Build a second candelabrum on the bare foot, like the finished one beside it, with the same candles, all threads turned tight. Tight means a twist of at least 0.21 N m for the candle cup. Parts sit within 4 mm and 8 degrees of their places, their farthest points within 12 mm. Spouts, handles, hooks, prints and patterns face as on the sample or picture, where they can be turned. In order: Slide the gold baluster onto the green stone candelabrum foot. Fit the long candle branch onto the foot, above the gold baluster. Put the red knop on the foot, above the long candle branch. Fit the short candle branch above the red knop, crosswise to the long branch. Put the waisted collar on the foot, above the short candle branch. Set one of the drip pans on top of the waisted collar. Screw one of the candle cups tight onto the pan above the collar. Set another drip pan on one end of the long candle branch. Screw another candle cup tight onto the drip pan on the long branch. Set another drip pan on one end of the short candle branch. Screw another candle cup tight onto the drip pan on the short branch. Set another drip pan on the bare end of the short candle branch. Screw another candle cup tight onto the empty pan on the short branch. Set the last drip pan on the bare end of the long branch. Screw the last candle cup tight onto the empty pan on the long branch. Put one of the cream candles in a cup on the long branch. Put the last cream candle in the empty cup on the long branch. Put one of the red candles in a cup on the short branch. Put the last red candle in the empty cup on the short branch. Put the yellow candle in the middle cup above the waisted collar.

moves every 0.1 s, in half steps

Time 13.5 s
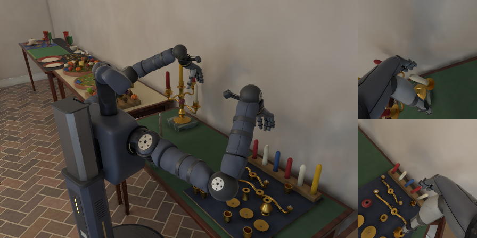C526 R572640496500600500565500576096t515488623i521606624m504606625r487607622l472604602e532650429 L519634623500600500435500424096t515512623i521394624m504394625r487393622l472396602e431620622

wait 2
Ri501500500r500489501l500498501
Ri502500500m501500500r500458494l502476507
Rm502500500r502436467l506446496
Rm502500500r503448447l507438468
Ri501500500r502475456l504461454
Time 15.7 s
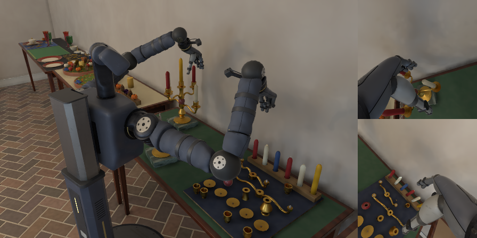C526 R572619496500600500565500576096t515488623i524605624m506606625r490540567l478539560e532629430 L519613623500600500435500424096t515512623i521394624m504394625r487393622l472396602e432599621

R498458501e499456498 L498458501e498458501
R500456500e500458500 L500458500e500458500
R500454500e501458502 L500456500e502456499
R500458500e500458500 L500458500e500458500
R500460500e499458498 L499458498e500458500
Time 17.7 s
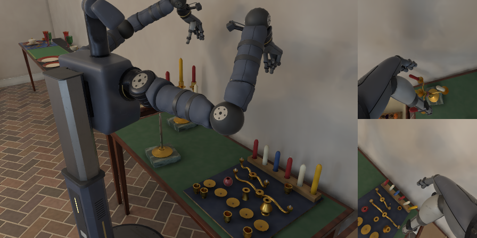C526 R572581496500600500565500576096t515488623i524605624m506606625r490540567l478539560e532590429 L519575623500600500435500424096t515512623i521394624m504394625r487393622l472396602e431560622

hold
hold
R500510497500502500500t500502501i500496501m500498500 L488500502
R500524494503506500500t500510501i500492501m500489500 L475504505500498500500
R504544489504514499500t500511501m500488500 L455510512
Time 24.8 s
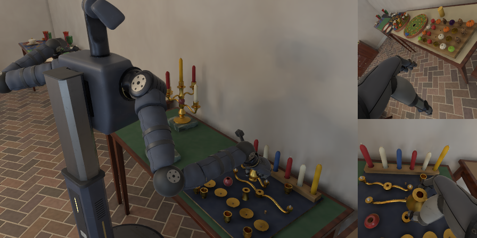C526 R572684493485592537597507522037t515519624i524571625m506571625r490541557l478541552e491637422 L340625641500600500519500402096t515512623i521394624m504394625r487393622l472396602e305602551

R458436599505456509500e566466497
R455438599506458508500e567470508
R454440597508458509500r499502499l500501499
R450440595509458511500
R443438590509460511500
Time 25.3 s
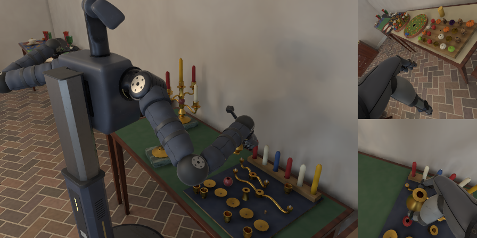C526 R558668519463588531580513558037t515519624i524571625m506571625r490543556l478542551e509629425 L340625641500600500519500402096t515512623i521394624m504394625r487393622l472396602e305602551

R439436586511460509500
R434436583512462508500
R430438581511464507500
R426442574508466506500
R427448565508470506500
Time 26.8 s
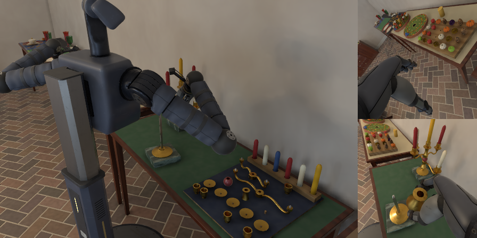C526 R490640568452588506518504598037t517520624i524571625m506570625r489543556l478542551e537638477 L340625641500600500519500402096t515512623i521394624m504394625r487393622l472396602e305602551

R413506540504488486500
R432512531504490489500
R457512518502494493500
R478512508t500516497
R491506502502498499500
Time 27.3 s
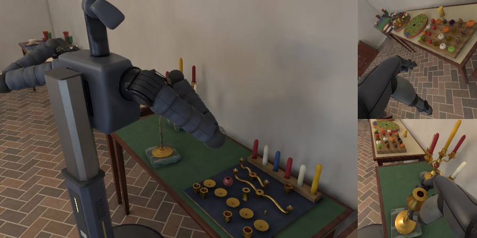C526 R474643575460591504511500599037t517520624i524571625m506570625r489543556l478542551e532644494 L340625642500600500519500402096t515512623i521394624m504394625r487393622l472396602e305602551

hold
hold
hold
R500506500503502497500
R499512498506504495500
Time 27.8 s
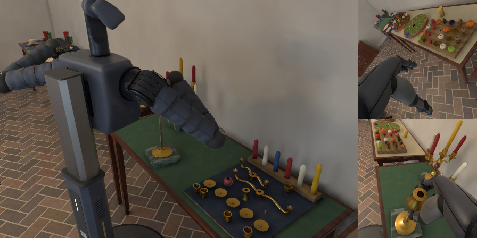C526 R473644575461592506511499599037t516519624i524571625m506570625r489543556l478542551e531644494 L340625642500600500519500402096t515512623i521394624m504394625r487393622l472396602e305602551

R497514497506504495500
R497514497505502496500
R499512498503500497500
R500508500502500499500
R500506500
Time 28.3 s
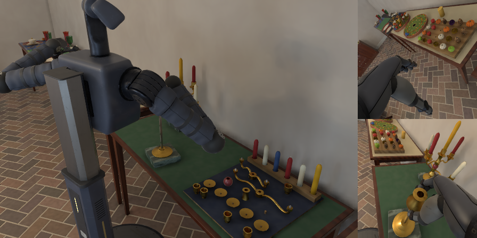C526 R473648575464593510512494599037t516519624i524571625m506570625r489543556l478542551e530646491 L340625641500600500519500402096t515512623i521394624m504394625r487393622l472396602e305602551

R500508500
R500514500
R502520499
R502526499
R500536500
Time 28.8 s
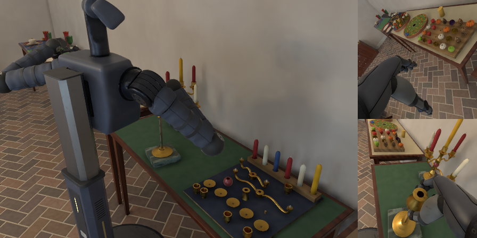C526 R473652575464593510512495599037t516519624i524571625m506571625r489543556l478542551e529648487 L340625641500600500519500402096t515512623i521394624m504394625r487393622l472396602e305602551

R500554500
R502568499
R502580499
R502588499
R502590499
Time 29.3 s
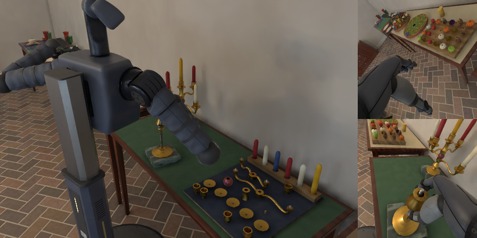C526 R473672575463593509512495599036t516520624i524571625m506570625r489543556l478542551e524651477 L340625641500600500519500402096t515512623i521394624m504394625r487393622l472396602e305602551

R502590499
R502586499
R502578499
R503562500
R503546500
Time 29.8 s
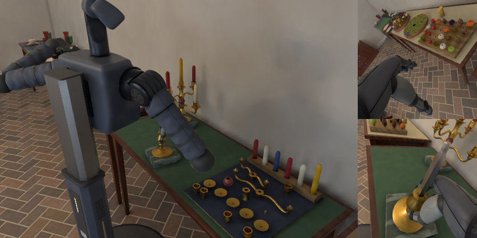C526 R473693575463593509512495599036t516520624i524571625m506570625r489543556l478542551e518655471 L340625641500600500519500402096t515512623i521394624m504394625r487393622l472396602e305602551

R503530500
R502520499
R503510500
R503506500
hold
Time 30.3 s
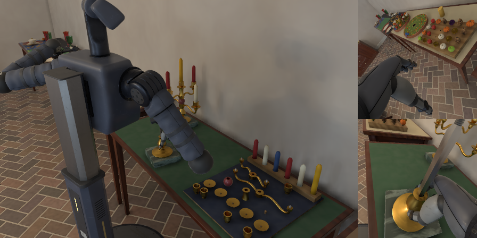C526 R473699575464593510512495599036t516520624i524571625m506570625r489543556l478542551e517656471 L340625641500600500519500402096t515512623i521394624m504394625r487393622l472396602e305602551

hold
R502498499
hold
Rt500512498i499494499m500493498
Rt500504500i500498500m500498500
Rt500499500i500501500m500501500
Rt500498500i500502500m500502500
Rt500497500i500503500m500503500
Rt500496500i500504500m500504500
R500498500t499496500i500505500m500506500r500498504l501498504
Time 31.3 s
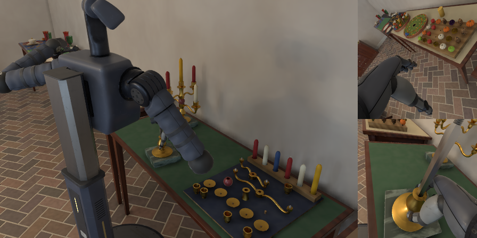C526 R473699575464593510512494599045t517515624i524576626m507575626r489543556l478542551e517655471 L340625641500600500519500402096t515512623i521394624m504394625r487393622l472396602e305602551

Rt499499500l500499503
Ri499502500r500498507l501498506
R500494500t499503500i499498500m500499500r500500504l500499503
R500484500r500500504l500500503
R507468499500502500500l500500502
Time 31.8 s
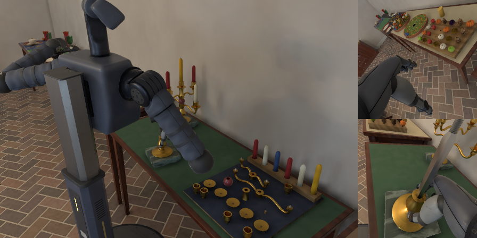C526 R473696575464593510512495599046t515516624i523577626m507577626r490541563l478540557e517655471 L340625641500600500519500402096t515512623i521394624m504394625r487393622l472396602e305602551

R517450499502506499500r500500502
R539438496504512502500r500500502e525478486
R570434490507522502500l501500501e534468469
R595438485508530501500r500499501e529462451
R608446479508536501500r500499501
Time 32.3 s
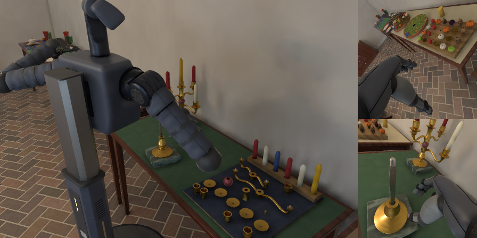C526 R491680573466592522531489594045t515517624i523576626m507577626r490541565l478540559e523649464 L340625641500600500519500402096t515512623i521394624m504394625r487393622l472396602e305602551

R614454474510538499500l500499501
R615462468509540498500
R614470464507542496500
R614476458506544495500l501500500
R612486449505544493500
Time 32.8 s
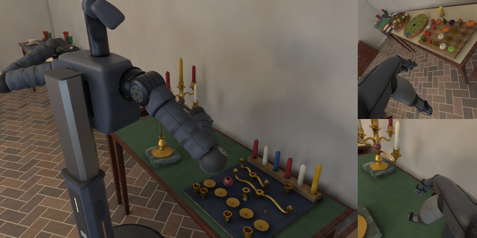C526 R522671565480590539564482574045t515517624i523576626m507577626r490540566l479539560e525638448 L340625641500600500519500402096t515512623i521394624m504394625r487393622l472396602e305602551

R608496439502546493500
R603504430496548493500e484474453
R597510423494546492500
R592516417490546495500
R588520412490546498500
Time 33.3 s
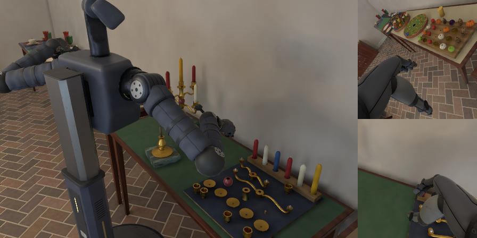C526 R550673545502592539588480542045t515517624i523576626m507577626r490540566l479539560e521630436 L340625641500600500519500402096t515512623i521394624m504394625r487393622l472396602e305602551

R584522407489544499500
R581522404487542500500e491474471
R580518403487542503500e495472475
R579516401488540508500e496472480 L500500500
R576518398488540508500e494476481
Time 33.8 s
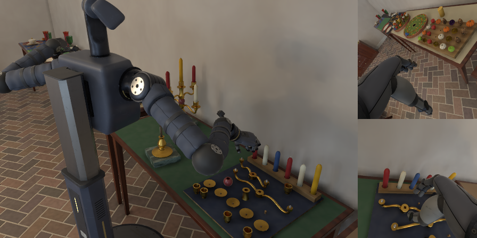C526 R573677519512596527599486508045t515517624i523576626m507577626r490540566l479539560e519623428 L340625641500600500519500402096t515512623i521394624m504394625r487393622l472396602e305602551

R575518397488542508500e497484487
R572518397488542510500e499488493
R569520396489542512500e503490497
R565526395489542512500e507494502
R560530394489544515500e511498507
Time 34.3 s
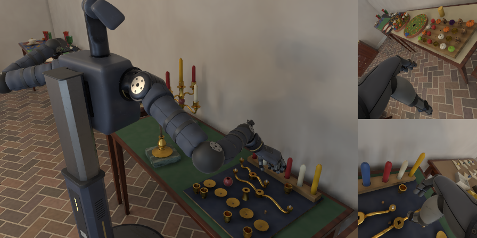C526 R592683491509599513595495470045t515517624i523576626m507577626r490540566l479539560e519620426 L340625641500600500519500402096t515512623i521394624m504394625r487393622l472396602e305602551

R555536395489546515500e514502514
R549542398490546516500e517508520
R538546409492540515500e518512521
R528544429492532512500
R518536450494524508500
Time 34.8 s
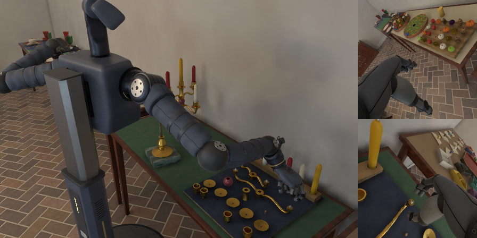C526 R603695467499600503579503438045t515517624i523576626m507577626r490540566l479539560e523622431 L340625641500600500519500402096t515512623i521394624m504394625r487393622l472396602e305602551

R509528474497514505500
R502518487
R502506496
R500502500
hold
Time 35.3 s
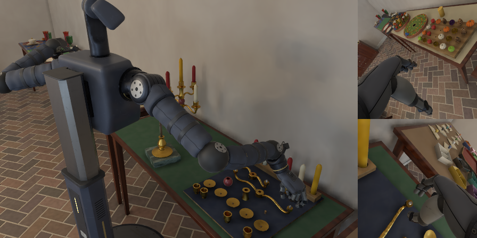C526 R604698464497600503576504435045t515517624i523576626m507577626r490540566l479539560e523625433 L340625641500600500519500402096t515512623i521394624m504394625r487393622l472396602e305602551

hold
R502508499t500508500i500491500m500491500
R502518499t500512500i500488500m500487500
R502526499t500512500i500487500m500487500
R503528500t500510500i500494500m500493499
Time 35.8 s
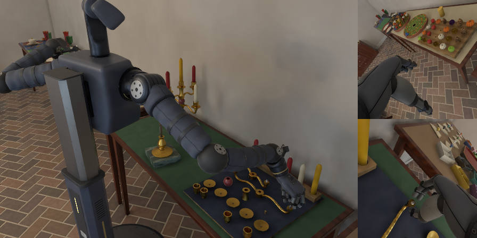C526 R604702464497600503576504435021t515528624i524564626m507564626r490540566l479539560e523627434 L340625641500600500519500402096t515512623i521394624m504394625r487393622l472396602e305602551

R502526499t500503500i500496500m500496499
R500522500
R500516500t500503499i500496499m500496499r500500499
R500508500t500506498i500495499m500495499r500500497l500501498
Rl500500497
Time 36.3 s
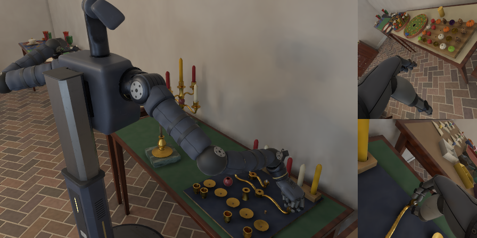C526 R604706464498600503576504435013t515533624i524560625m507561625r490540564l479539558e523630436 L340625641500600500519500402096t515512623i521394624m504394625r487393622l472396602e305602551

Rr500500497
Ri499497499m499496498r500501498l500500498
Rm499496499r500501498l500501498
Rr500501498
R500502497500502500500r500501498l501501498
R501504492500504500500t501503500r500501498
R501504483500506500500r500501498
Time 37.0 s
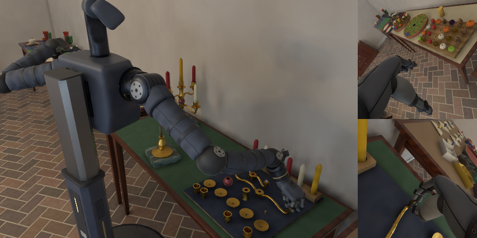C526 R605706463498600503575503434008t515535623i523557625m506558625r490541560l479540554e523630436 L340625641500600500519500402096t515512623i521394624m504394625r487393622l472396602e305602551

R502504472498508501500r500501498l500500499
R504504465498510501500t500502500
R506504466500510500500t499501500r499500500
R503504476t499500500r500499502l500500501
R503504485500504500500t499500500i501500501m501501501l501499502
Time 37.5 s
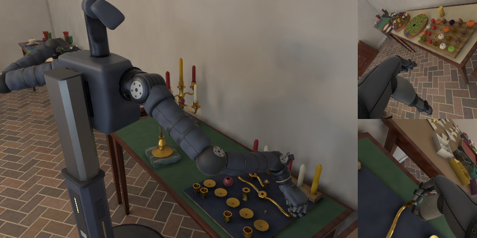C526 R605706457498600503570504429009t515533624i523557624m506557624r490542559l478541554e522629435 L340625641500600500519500402096t515512623i521394624m504394625r487393622l472396602e305602551

Ri501501501r500499503l501499503
R502502496
Rt500500501i500504500m500504500r500500502l500500502
Rr500500502l500500502
Rt500498500i500506500m500505500r500500502
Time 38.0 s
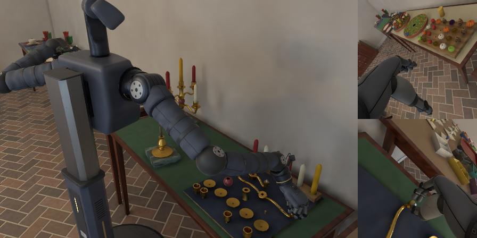C526 R605706456498600503570504428014t515531625i524560625m507560625r490541563l479539557e522629435 L340625641500600500519500402096t515512623i521394624m504394625r487393622l472396602e305602551

R502500499t500494499i500507500m500507500r500500502l500500502
Rt500493499i500506500r500500502
Rt500494499
Rt500498500r500499501
Rt500501500
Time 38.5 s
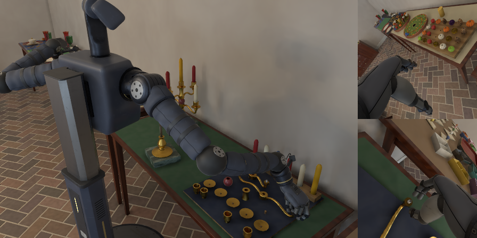C526 R606706456498600503570504428028t515525624i524567625m507567625r490541565l478539559e522629435 L340625641500600500519500402096t515512623i521394624m504394625r487393622l472396602e305602551

hold
hold
hold
R501500507t500497500i500503500m500503500
R503502516
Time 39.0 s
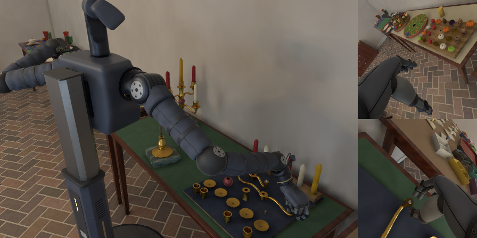C526 R606706456498600503570504428027t515526624i524568625m507568625r490540566l478539559e522630436 L340625641500600500519500402096t515512623i521394624m504394625r487393622l472396602e305602551

R506502519
R507502515
R506504510
R504502507
hold
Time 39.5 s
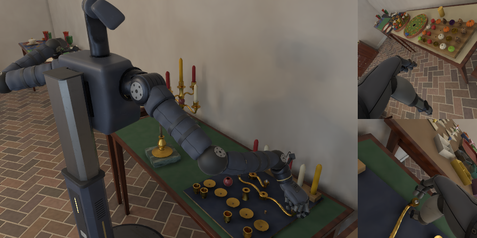C526 R607707460498600503570504428032t515523624i524570625m507570625r490540566l478539559e524632439 L340625641500600500519500402096t515512623i521394624m504394625r487393622l472396602e305602551

hold
hold
Rt500508500i500495500m500495500
Rt500510500
Rt500504500i500495500m500495500
R500500500t500503500i500495500m500495500
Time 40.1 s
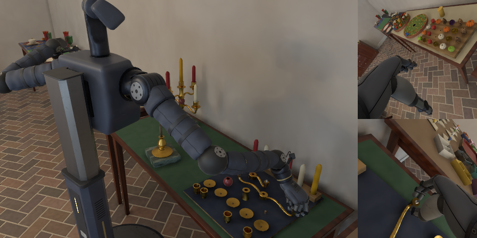C526 R607707460498600503570504428020t515530624i524565625m507565625r490540566l478539559e524632439 L340625641500600500519500402096t515512623i521394624m504394625r487393622l472396602e305602551

Rt500499500i499500500m499500500
Rt500504499i500498499m500498499
Rt501509498i499497499m500496499r500500497l501500498
Rt501513497i500494499m500494498
Rt501512497r500500497l501501497
Rt501512497i499495499m499494498r500500497
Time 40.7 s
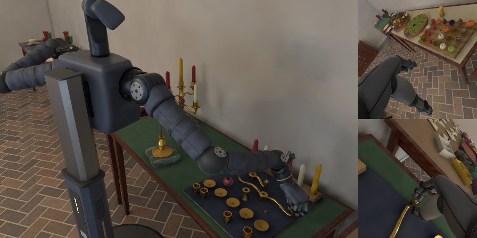C526 R607707460498600503570504428015t515532624i524562625m506563625r490540563l479540556e524632439 L340625641500600500519500402096t515512623i521394624m504394625r487393622l472396602e305602551

Rt501513496i499494498l500500498
Rm500493498r500500497l500500498
Rr500500497l500500498
Rl500501498
Rr500501497l500501498
R502500499l500501498
R502500496
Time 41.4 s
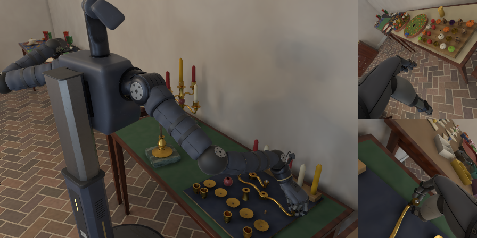C526 R607707460498600503570504428015t515532624i524562625m506562625r490541557l478541552e524632439 L340625641500600500519500402096t515512623i521394624m504394625r487393622l472396602e305602551

R505500490
R508500485r500501499l500501499
R511500482
R513500481
R511500485r499502499
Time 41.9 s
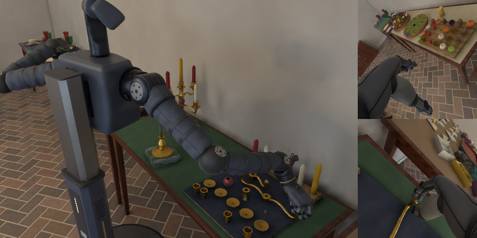C526 R609707456498600503570504428015t515532624i524562625m506562625r490542556l478542551e524631439 L340625641500600500519500402096t515512623i521394624m504394625r487393622l472396602e305602551

R508500491
R503500495
hold
hold
R502498499t500507498i499497499m500497499
Rt500499500i500499500m500499500
